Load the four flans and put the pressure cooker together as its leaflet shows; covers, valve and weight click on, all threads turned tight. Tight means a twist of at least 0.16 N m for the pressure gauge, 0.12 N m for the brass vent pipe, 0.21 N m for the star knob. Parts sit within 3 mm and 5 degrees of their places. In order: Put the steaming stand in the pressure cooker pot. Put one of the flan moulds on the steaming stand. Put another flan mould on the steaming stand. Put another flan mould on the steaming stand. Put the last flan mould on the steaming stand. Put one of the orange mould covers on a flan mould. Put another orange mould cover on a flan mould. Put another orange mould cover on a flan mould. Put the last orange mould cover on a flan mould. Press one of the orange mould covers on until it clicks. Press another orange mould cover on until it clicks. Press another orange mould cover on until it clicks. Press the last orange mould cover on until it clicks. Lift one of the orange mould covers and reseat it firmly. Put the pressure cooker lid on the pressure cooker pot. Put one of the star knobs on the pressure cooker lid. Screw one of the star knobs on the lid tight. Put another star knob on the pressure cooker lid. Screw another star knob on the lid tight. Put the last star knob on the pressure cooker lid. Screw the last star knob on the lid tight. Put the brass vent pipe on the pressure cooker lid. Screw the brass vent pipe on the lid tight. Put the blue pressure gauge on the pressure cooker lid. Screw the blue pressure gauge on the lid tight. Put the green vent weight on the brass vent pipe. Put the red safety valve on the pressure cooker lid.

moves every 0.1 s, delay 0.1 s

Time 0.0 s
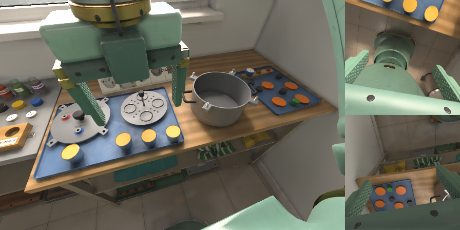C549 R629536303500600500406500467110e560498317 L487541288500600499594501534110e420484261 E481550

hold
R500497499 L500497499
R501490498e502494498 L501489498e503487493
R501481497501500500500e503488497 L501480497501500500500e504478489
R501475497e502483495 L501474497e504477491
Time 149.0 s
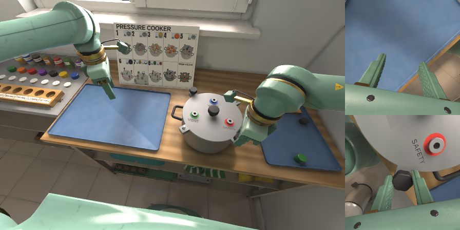C553 R555600301500600501555499584032e620534273 L444589341500600500531500405056e387533297 E508554

R501501499498558500500
R501501499499559500500
R501501499499559501500
R501501499499558501500
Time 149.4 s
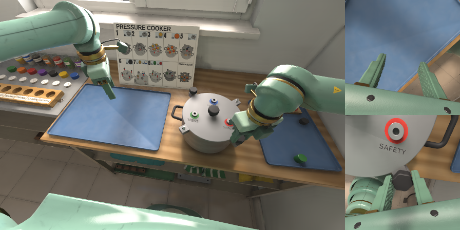C553 R555600301501600501599499512032e621539273 L444589341500600500531500405056e387533296 E508554

R501500499499558501500e500511498
R501500499499557501500
R501500499499558500500
R501500499499559500500
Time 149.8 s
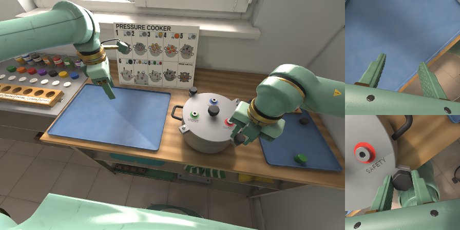C553 R555600301500600500573500432032e621544272 L444589341500600500531500405056e387533296 E508554

R501500499499557500500
R501500499499558500500
R500500499499558500500
R500500499499557500500
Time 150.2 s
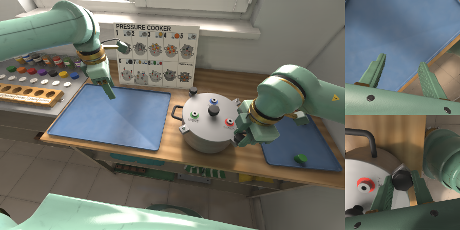C553 R555600301500600501495501400032e621550270 L444589341500600500531500405056e387533296 E508554

R500500499499558500500
R500500500498553501500
R501500500499533501500
R501500500499512501500
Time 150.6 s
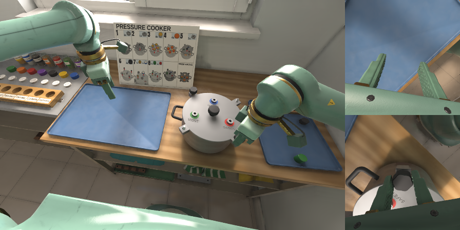C553 R555600301501600500425501434032e619557270 L444589341500600500531500405056e387533297 E508554

hold
hold
R501500500499493501513
R501500500500484501500
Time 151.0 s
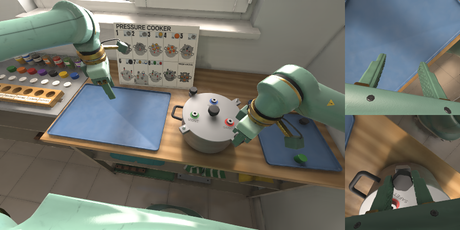C553 R555600301501600500423501436032e619558270 L444589341500600500531500405056e387533297 E508554

R500500500500467501500
R499499499500451500500
R499499500500444500500
R500499500500443500500
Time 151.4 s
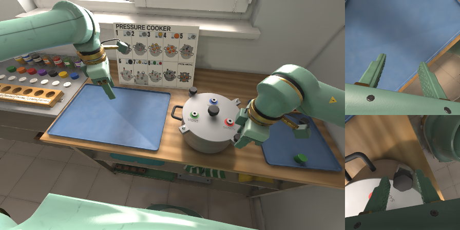C553 R555600301500600500469500405045e620554270 L444589341500600500531500405056e387533296 E508554

R500500500501443500500
R500500499501442501500
R500499499500442501500
R500499500500442500500
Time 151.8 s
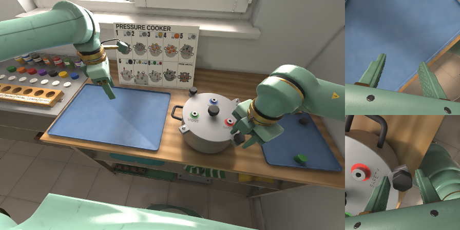C553 R555600301500600500552500415045e621548271 L444589341500600500531500405056e387533296 E508554

R499499500501443500500
R499499499501442501500
R500499499501443501500
R500500499501442500500e500484502
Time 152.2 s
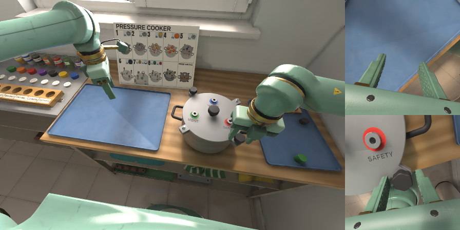C553 R555600301500600500599500486045e621542272 L444589341500600500531500405056e387533296 E508554

R500500499501443500500
R499499500500443500500
R500499500500442500500
R500499500500442501500
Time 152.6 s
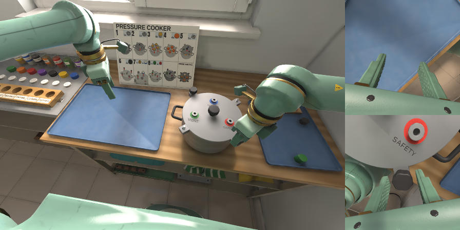C553 R555600301501600500575500566045e621536273 L444589341500600500531500405056e387533296 E508554

R500499499500443501500
R500500499501443501500
R500500499501443500500
R500499500501446500500
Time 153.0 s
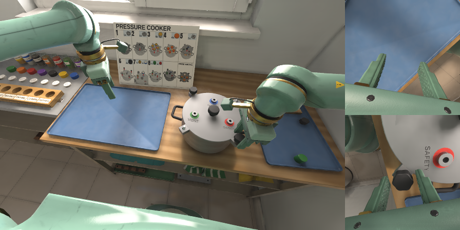C553 R555600301500600500499500600045e620531273 L444589341500600500531500405056e387533296 E508554

R500499500500466500500
hold
hold
hold
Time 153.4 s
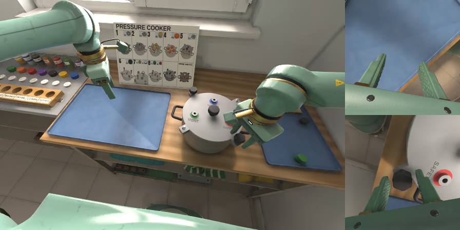C553 R555600301500600500459500591045e619528274 L444589341500600500531500405056e387533296 E508554

R500500499500506500460
R500500499500515500460
R500500499500533500468
R500500499500550500500
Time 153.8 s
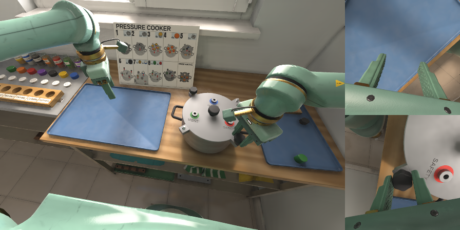C553 R555600301500600500474500597032e620529273 L444589341500600500531500405056e387533296 E508554

R500500499499557500500
R500500499499558500500e501508499
R500500499499558500500
R500500499499558500500
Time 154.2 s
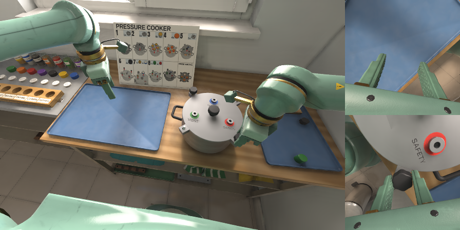C553 R555600301500600500555500583032e620533273 L444589341500600500531500405056e387533296 E508554

R500500499499557500500
R500500499498557500500
R500500499498558500500
R500500499499558501500
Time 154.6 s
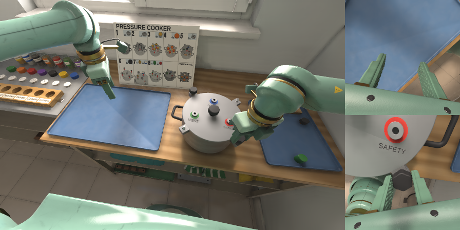C553 R555600301501600500599499511032e621538272 L444589341500600500531500405056e387533296 E508554

R500500499499557501500
R500500499499557500500
R500500500499558500500
R500500500499558500500
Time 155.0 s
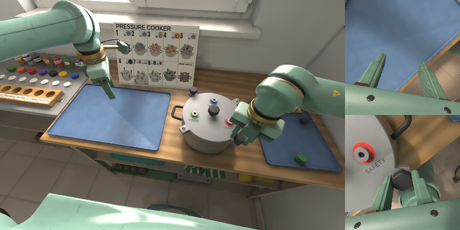C553 R555600301500600500572500431032e621544272 L444589341500600500531500405056e387533296 E508554

R501500500499557500500
R501500500499557500500
R501500500499558500500
R501500500499559500500
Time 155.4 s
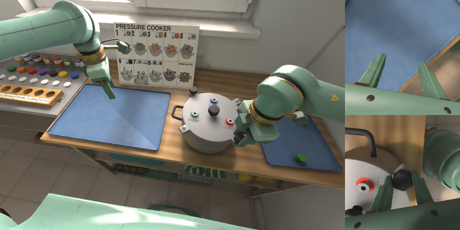C553 R555600301500600500495500400032e621551271 L444589341500600500531500405056e387533296 E508554

R501500500499558500500
R501500500498553500500
R500500500498533500500
R500500500499512500500
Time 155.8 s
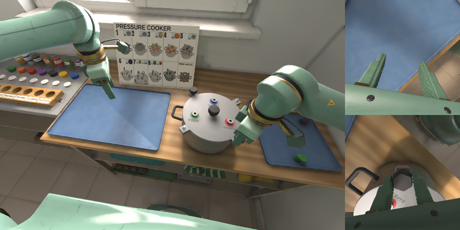C553 R555600301501600500424501435032e619557270 L444589341500600500531500405056e387533296 E508554

hold
hold
R500500500499493501513
R500500500500484501500
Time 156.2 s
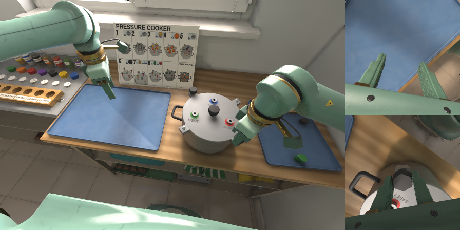C553 R555600301501600500422501438032e619558270 L444589341500600500531500405056e387533297 E508554

R500500499500467500500
R500499499500451500500
R500499499500444500500
R500499499500443500500
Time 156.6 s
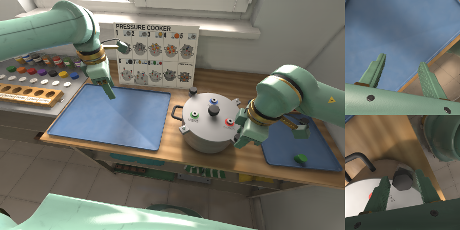C553 R555600301500600500467500406045e620554270 L444589341500600500531500405056e387533296 E508554

R500499499501442501500
R500499500501442501500
R500500500501443500500
R500500500500443500500
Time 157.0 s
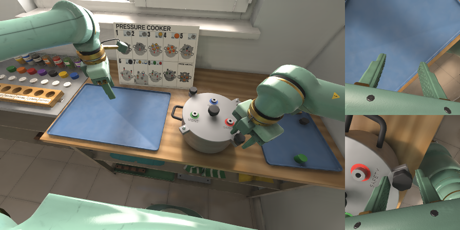C553 R555600301500600500551500414045e621548271 L444589341500600500531500405056e387533296 E508554

R499499499500443500500
R499499499501443501500
R500499499501443501500e500484501
R500499499501443500500
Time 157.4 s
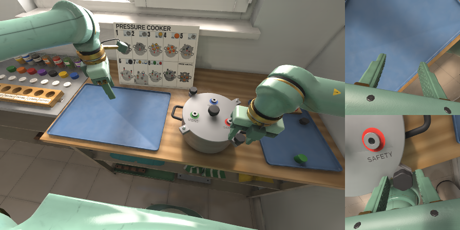C553 R555600301500600500599500483045e621542272 L444589341500600500531500405056e387533296 E508554

R500499500501444500500
R500500500500443500500
R500500500500443501500
R500499499500443501500
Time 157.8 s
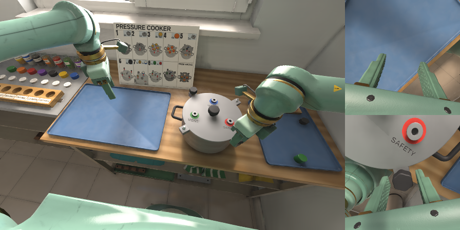C553 R555601301500600500577500564045e621536273 L444589341500600500531500405056e387533296 E508554

R500499499501443500500
R500499499501442500500
R500499500500443501500
R500500500500447501500
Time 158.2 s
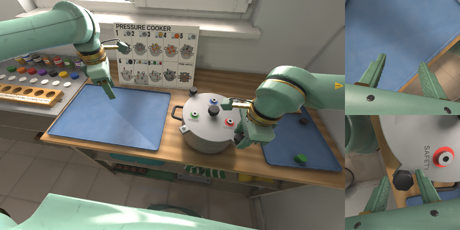C553 R555600301500600500502500600045e620531273 L444589341500600500531500405056e387533296 E508554

R500500500500466500500
hold
R500499499500499500500
hold
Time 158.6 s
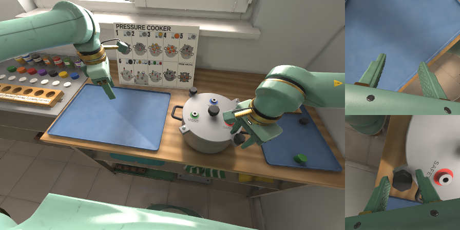C553 R555600301500600499462501593045e619529274 L444589341500600500531500405056e387533296 E508554

R500499499500501500460
R500500500500507500460
R500500500500515500464
R500500499500533500500
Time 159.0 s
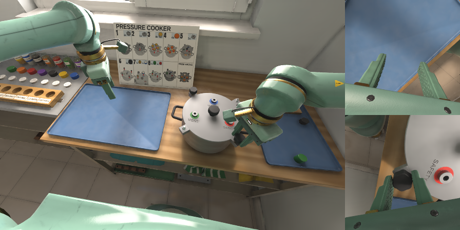C553 R555600301500600500469500595032e620529274 L444589341500600500531500405056e387533296 E508554

R500500499500549500500
R500500499499557499500e501508500
R500500499499559499500
R500500499499558500500
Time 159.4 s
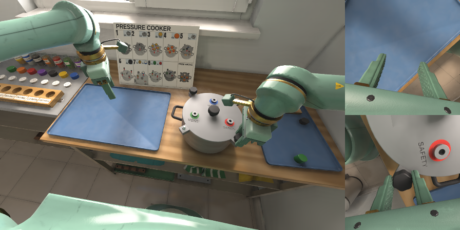C553 R555600301500600500540500592032e620532273 L444589341500600500531500405056e387533296 E508554

R500500499499557500500
R500500499499558500500
R500500499499558500500
R500500499499558500500
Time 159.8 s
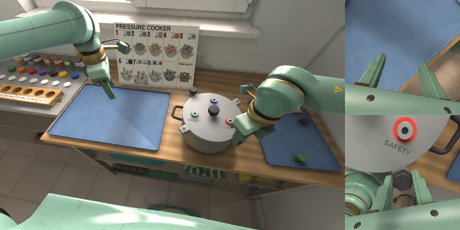C553 R555600301501600501596499529032e621537273 L444589341500600500531500405056e387533296 E508554

R500500499499558501500
R500500499499557501500
R500500499499557501500
R499500499499558501500
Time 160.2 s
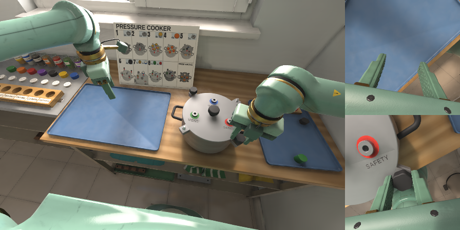C553 R555600301501600500584500446032e621543272 L444589341500600500531500405056e387533296 E508554

R499500499499559500500
R499500499499558500500
R500500499499558500500
R500500499499557500500e498512498
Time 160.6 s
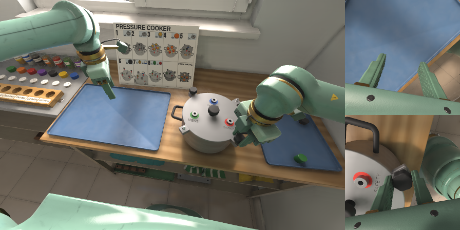C553 R555600301500600500511500401032e620549271 L444589341500600500531500405056e387533296 E508554

R500500499499557500500
R500500500499557501500
R500500500499553501500
R500500500499534501500
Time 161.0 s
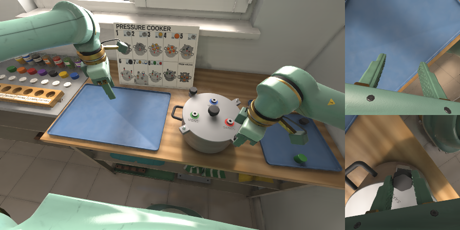C553 R555601301501600501433501426032e620556270 L444589341500600500531500405056e387533297 E508554

R500500500499513501500
hold
hold
R500500500499493501514
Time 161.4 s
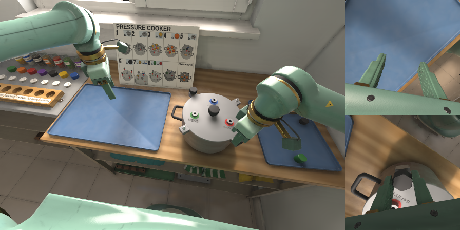C553 R555601301501600501419501442032e619558270 L444589341500600500531500405056e387533297 E508554

R500500500499484501500
R500500500499467501500
R499499499500452500500
R499499499500446500500
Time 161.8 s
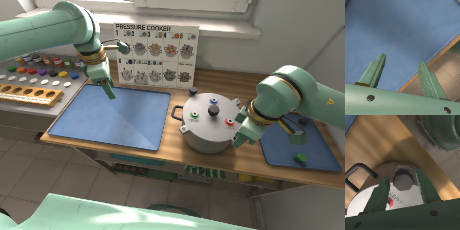C553 R555601301500600500444500417046e619556270 L444589341500600500531500405056e387533296 E508554

R500500499500444501500
R500500500500444501500
R500499500501444500500
R500499499501445500500
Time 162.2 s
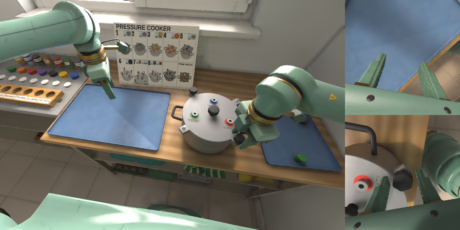C553 R555601301500600499525499403046e620550271 L444589341500600500531500405056e387533296 E508554

R500499499501445501500
R500499500501444501500
R500499500501444500500
R499499499501444500500
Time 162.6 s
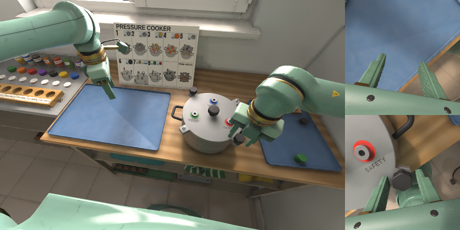C553 R555601301500600500588500453046e621544271 L444589341500600500531500405056e387533297 E508554

R499499499500444500500
R500500500500444500500
R500500500501444501500e500485501
R500499499501444501500
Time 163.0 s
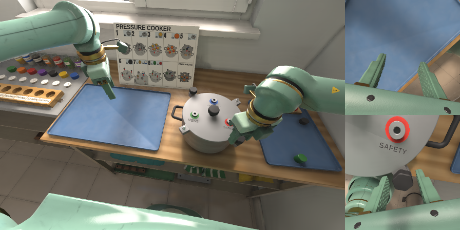C553 R555601301500600500594500534046e621539273 L444589341500600500531500405056e387533296 E508554

R500499499501444500500
R500499500500445500500
R500499500500444500500
R500499500500445501500
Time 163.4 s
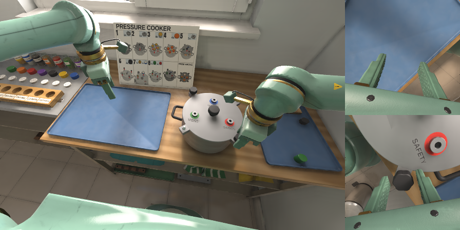C553 R555600301500600500537500593046e620533273 L444589341500600500531500405056e387533296 E508554

R500500499500445501500
R500500499501444500500
R500499499501448500500
R500499500500467500500
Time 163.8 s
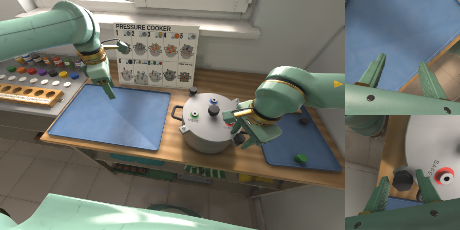C553 R555601301500600500456500590046e619528274 L444589341500600500531500405056e387533296 E508554

hold
R500500499500499500500
hold
R500499499500501500460
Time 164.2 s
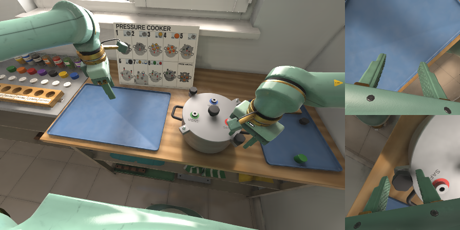C553 R555600301500600500440500580046e619527274 L444589341500600500531500405056e387533296 E508554

R500499500500506500460
R500500500500515500460
R500500500500532500490
R500500500499548500490
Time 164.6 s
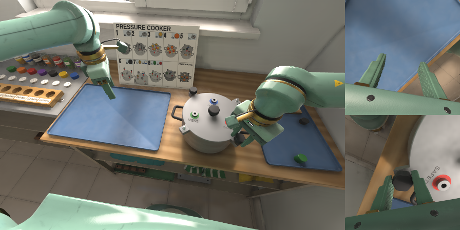C553 R555600301500600500454500589032e619528274 L444589341500600500531500405056e387533296 E508554

R500500500499554500490
R501500499499555500500
R501500499499555500500e502508498
R501500499499556500500
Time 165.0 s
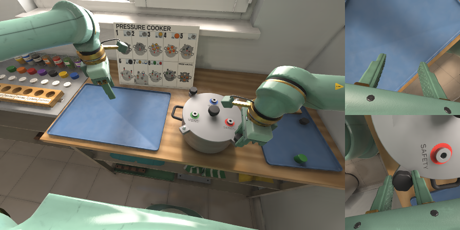C553 R555600301500600501532499595032e620532273 L444589341500600500531500405056e387533296 E508554

R500500499498556500500
R500500498498556500500
R500500498498555500500
R500500498498556501500
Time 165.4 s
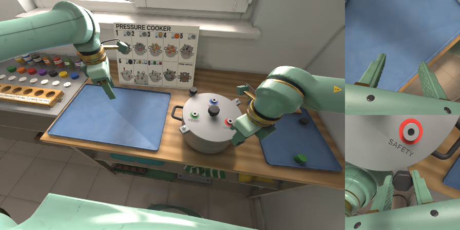C553 R555601301501600501592499539032e621536273 L444589341500600500531500405056e387533296 E508554

R500500498499556501500
R500500498499556501500
R499500498499556501500
R499500498499556501500
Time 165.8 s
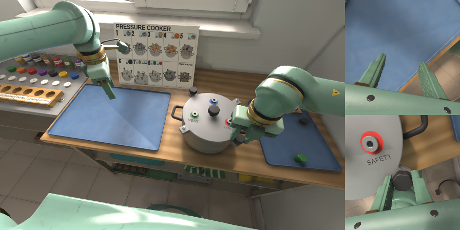C553 R555601301501600500590499457032e621542272 L444589341500600500531500405056e387533296 E508554

R499500498499556501500
R499500498499556501500
R499500499499555501500
R499500499499556500500
